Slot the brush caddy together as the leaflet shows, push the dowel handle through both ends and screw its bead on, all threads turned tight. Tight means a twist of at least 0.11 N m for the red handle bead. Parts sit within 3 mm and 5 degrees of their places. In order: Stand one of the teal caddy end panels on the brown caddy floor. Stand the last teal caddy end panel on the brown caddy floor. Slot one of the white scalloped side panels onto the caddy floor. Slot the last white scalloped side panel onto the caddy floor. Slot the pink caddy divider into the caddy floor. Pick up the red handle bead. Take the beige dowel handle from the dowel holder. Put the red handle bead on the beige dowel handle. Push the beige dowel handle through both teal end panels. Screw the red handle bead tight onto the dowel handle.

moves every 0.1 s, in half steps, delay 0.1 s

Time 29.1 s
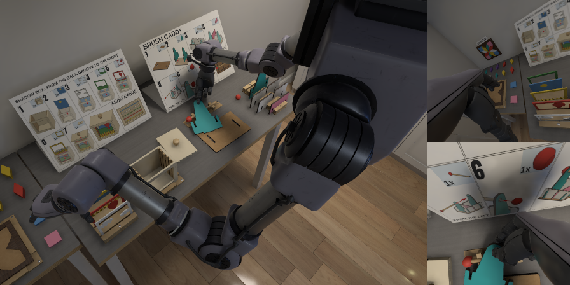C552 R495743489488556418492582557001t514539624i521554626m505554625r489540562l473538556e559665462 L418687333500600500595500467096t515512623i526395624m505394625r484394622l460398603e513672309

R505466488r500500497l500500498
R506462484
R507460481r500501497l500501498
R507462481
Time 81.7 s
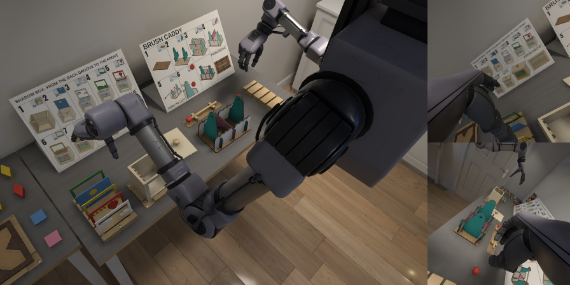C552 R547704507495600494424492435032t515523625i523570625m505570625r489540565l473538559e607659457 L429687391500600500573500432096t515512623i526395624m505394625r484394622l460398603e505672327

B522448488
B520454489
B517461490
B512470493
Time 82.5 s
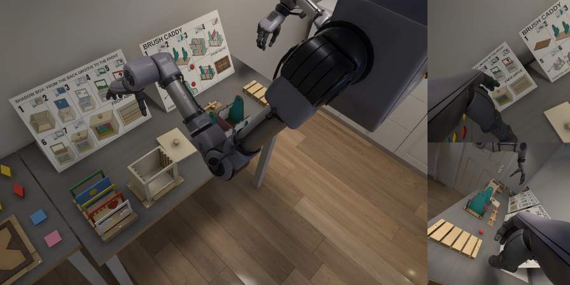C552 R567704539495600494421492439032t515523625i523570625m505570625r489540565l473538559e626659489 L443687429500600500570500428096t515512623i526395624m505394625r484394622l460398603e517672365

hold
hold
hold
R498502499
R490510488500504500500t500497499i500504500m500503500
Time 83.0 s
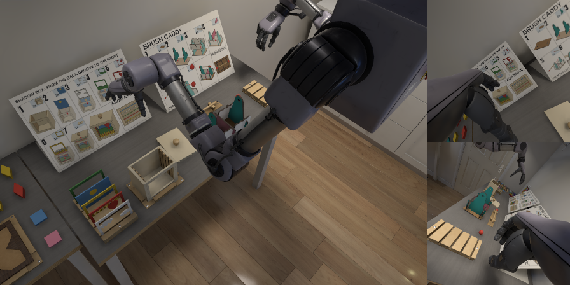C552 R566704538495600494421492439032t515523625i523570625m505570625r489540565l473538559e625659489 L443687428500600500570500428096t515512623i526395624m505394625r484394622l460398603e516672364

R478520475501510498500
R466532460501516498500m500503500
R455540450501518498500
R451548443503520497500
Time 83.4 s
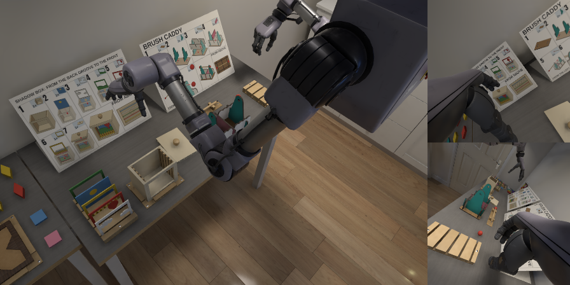C552 R562708533496600495417493445038t514521624i523573625m505573625r489540565l473538559e624663484 L443687428500600500570500428096t515512623i526395624m505394625r484394622l460398603e517672364

R448550442503522497500
R448552440503524497500
R448550440503524497500
R448552442503522497500
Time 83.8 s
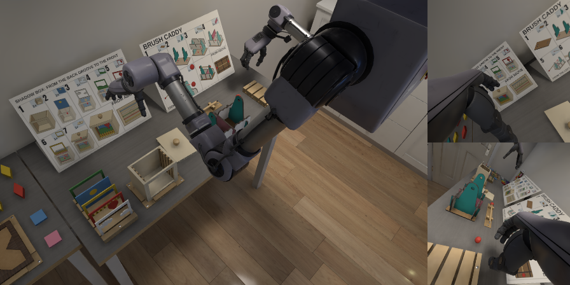C552 R551719520498600497409497459038t514520624i523574625m505574625r489540565l473538559e618671469 L443687428500600500570500428096t515512623i526395624m505394625r484394622l460398603e517672364

R454556449503520497500
R466562460503516497500
R478562475501508498500
R488554489502504499500
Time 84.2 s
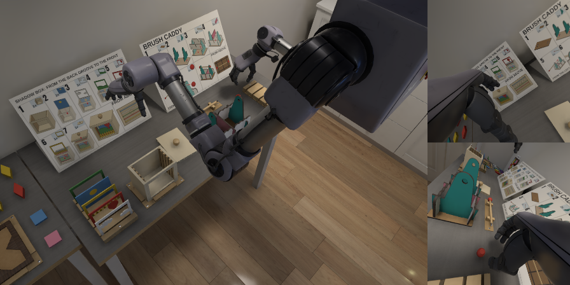C552 R541732509500600499404500474038t514520624i523574625m505574625r489540565l473538559e611674455 L443687428500600500570500428096t515512623i526395624m505394625r484394622l460398603e517672364

R495538497
R499520498
hold
hold
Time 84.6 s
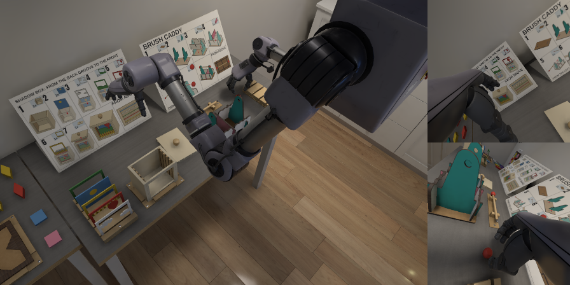C552 R540741508500600500403500475038t514520624i523574625m505574625r489540565l473538559e608674454 L443687428500600500570500428096t515512623i526395624m505394625r484394622l460398603e517672364

hold
hold
hold
R502500499
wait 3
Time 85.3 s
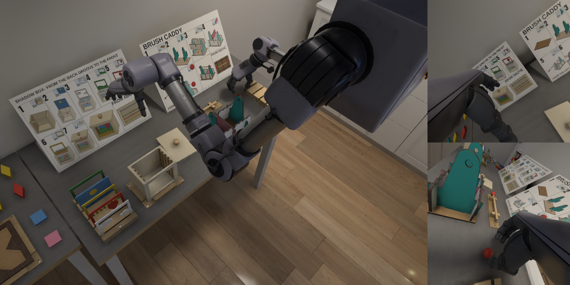C552 R540741507500600500403500475038t514520624i523574625m505574625r489540565l473538559e609674454 L443687428500600500570500428096t515512623i526395624m505394625r484394622l460398603e517672364

R500514500
R500528500
R498532501
R498532501
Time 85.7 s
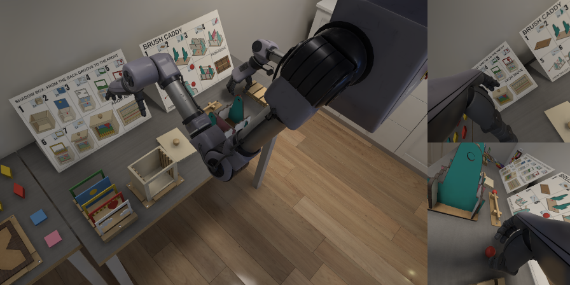C552 R540745507500600500403500475038t514520624i523574625m505574625r489540565l473538559e608674454 L443687428500600500570500428096t515512623i526395624m505394625r484394622l460398603e517672364

R500530500
R502524499
R500512500
hold
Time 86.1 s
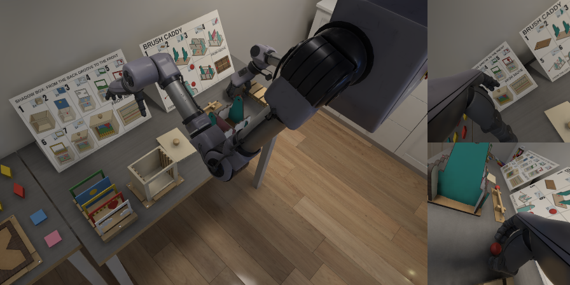C552 R540751507500600500403500475038t514520624i523574625m505574625r489540565l473538559e607673456 L443687428500600500570500428096t515512623i526395624m505394625r484394622l460398603e517672364

R500500500
hold
Rt501501500m500499500
Rt501505500i500496500m500495500
Rt500508500i499493500m500492500
Rt500510500i499490500m500490500
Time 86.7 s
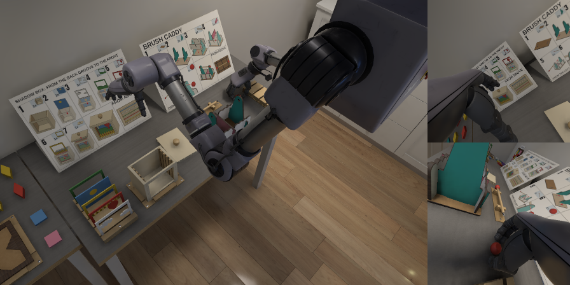C552 R540751508500600500403500475033t515523624i523571625m505571625r489540565l473538559e606673456 L443687428500600500570500428096t515512623i526395624m505394625r484394622l460398603e517672364

Rt500508500i499491500m500495500
Rt500502500i500496500m500495500
Rt500502499m500498499
Rt502514496i500494498m500493497r500500498l500500498
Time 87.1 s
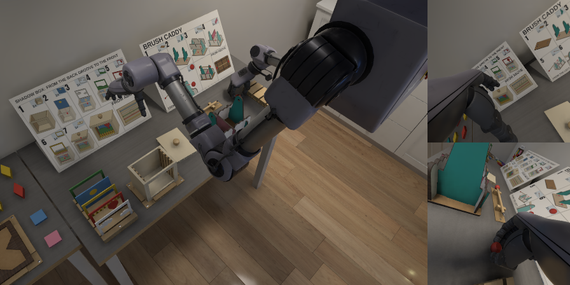C552 R540750508500600500403500475019t515529624i522564625m505563625r489540565l473538559e606673456 L443687428500600500570500428096t515512623i526395624m505394625r484394622l460398603e517672364

Rt503525491i499489496m500490495r500500497
Rt502519494i499491497m500492497r500500497l500500497
R500496500i499489497m500491497r500500497
R500478500r500500497l500500498
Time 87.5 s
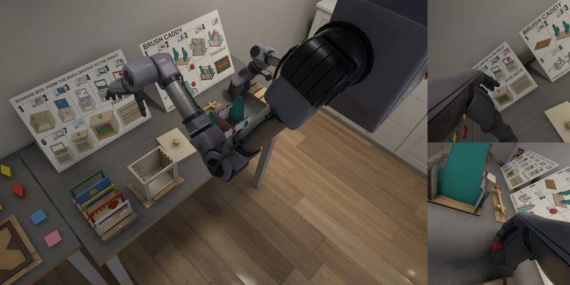C552 R540750508500600500403500475016t515532623i522564625m505561624r489540562l473538557e606673456 L443687428500600500570500428096t515512623i526395624m505394625r484394622l460398603e517672364

R500458500498502499500r500500497l500500498
R501440496489510497500m500492497r500501497l500500498
R504434493476520496500
R506450490465528495500t502520493i499488496m500491496r500501498l500501498
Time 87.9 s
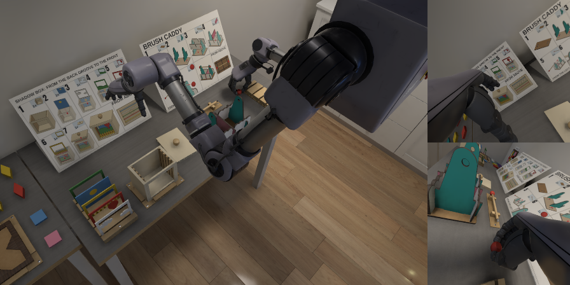C552 R540740507501600494402500481016t515532623i522564625m505561625r488541558l473538554e608674454 L443687428500600500570500428096t515512623i526395624m505394625r484394622l460398603e517672364

R507472488459536493500t503521492i499487495m500490495r500501498
R508484483454538492500t503522492l500501498
R510488483455538494500r500501499
R508488485455538494500t502519494i499488497m500492497r500501499l500501499
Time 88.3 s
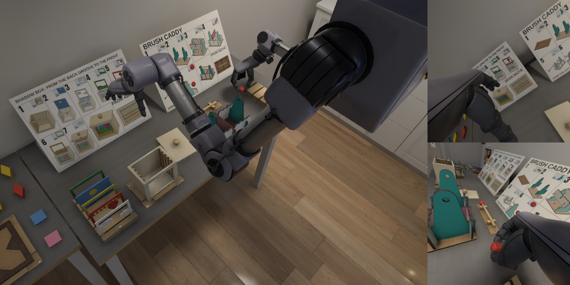C552 R542733502500593463400503507015t515532624i522563625m505561624r488542556l473539552e612674457 L443687428500600500570500428096t515512623i526395624m505394625r484394622l460398603e516672364

R510488483454538492500t502517494i499490497m500493497
R510490483456538492500t502515495i499491497m500494498l500501499
R512490482454538492500
R512490482455538494500t502517494i499489496m500492497
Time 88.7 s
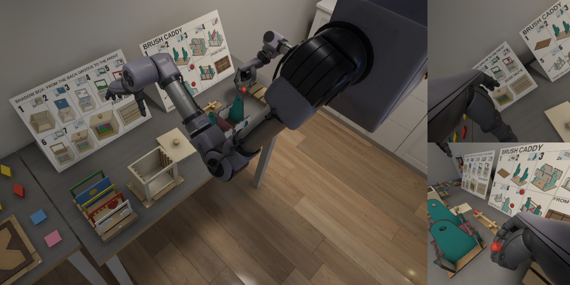C552 R543730497490575435407516533016t515532624i522564625m505561625r488543556l472540551e617674458 L443687428500600500570500428096t515512623i526395624m505394625r484394622l460398603e516672364

R511490480457538494500t502515495i499490497m500493497
R512490478454540492500
R512490478454540492500
R513490480455538494500
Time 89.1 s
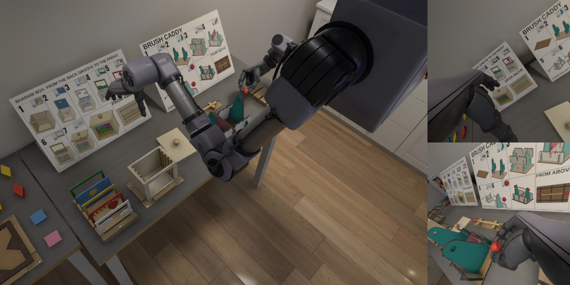C552 R545727492472551419421536550016t515532623i522564625m505561625r488543556l472540551e625676457 L443687428500600500570500428096t515512623i526395624m505394625r484394622l460398603e516672364

R512490478455538494500
R512490478456538492500
R512490476456538492500
R512490476455538494500
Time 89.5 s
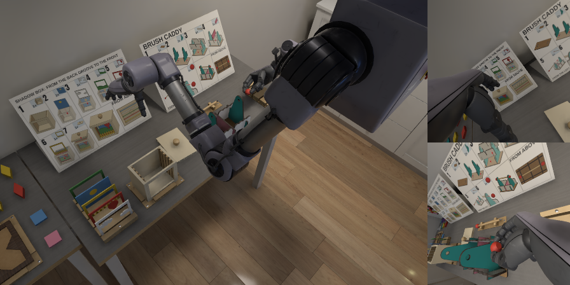C552 R547724487450525417439558555016t515532623i522564625m505561625r488543556l472540551e634677451 L443687428501600500570500428096t515512623i526395624m505394625r484394622l460398603e516672364

R511490474455538494500
R501492468461534494500
R492492463465530495500
R480496466480518497500
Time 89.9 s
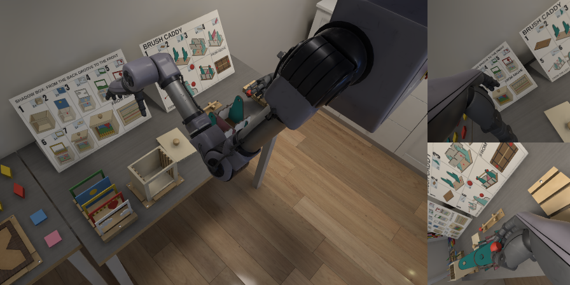C552 R547721481429504430457577547016t515532623i522564625m505561625r488543556l472540551e642677442 L443687428501600500570500428096t515512623i526395624m505394625r484394622l460398603e516672364

R476498474494506500500
R482498487498500501500
R495500495
hold
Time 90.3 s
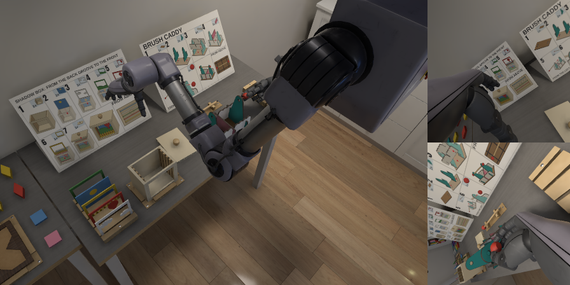C552 R543720477425500433460580544016t515532623i522564625m505561625r488543556l472540551e640678435 L443687428500600500570500428096t515512623i526395624m505394625r484394622l460398603e517672364

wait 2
Lr500502500
Lr502520501l502508504
Lr504551487l508536505
Lr505561457l512560485
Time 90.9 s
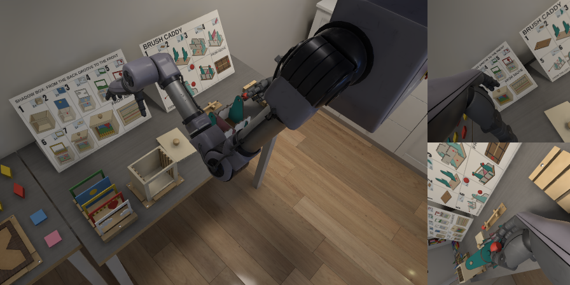C552 R543720477425500433460580544016t515532623i522564625m505561625r488543556l472540551e640678435 L443687428500600500570500428096t515512623i526395624m505394625r484400622l461400604e517672364

Lr502540448l510552457
Lr500513462l504525455
Lr500502488l500504475
Lr500500495l500499491
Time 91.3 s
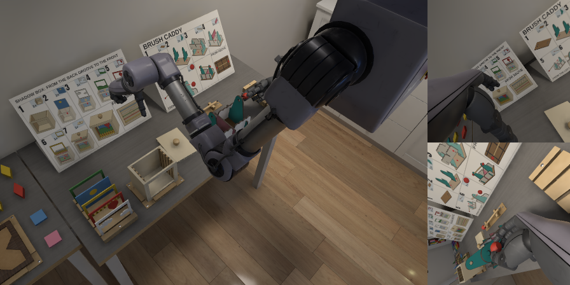C552 R543720477426500433460580544016t515532623i522564625m505561625r488543556l472540551e640678435 L443687428500600500570500428096t515512623i526395624m505394625r489460571l473464569e517672364

L501502502t500499501i500501501m500502500l500499496
L509510510503500495500t500495501i500505501m500505500
L519522522507500488500t500492501i499508501m500508500
L525532530509498481500t500490501i499508500m500510500
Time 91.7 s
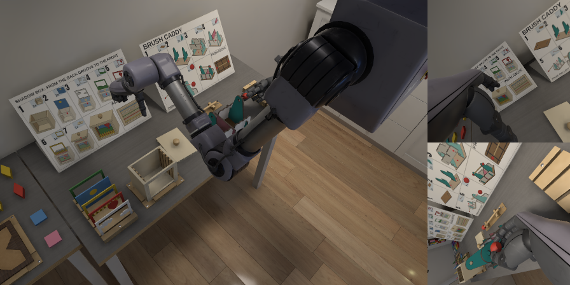C552 R543720477426500433460580544016t515532623i522564625m505561625r488543556l472540551e640678435 L443688429502600501570499428096t515510623i526398626m505396625r489460566l473463560e517672365

L532538539512498478500t500490500i500505498m500511500
L535544544516498475500t500490500i500503498m500511500
L540548545515498473500t500490500i500504499m500511500
L541550549517500472500t500489500i499507500m500510500
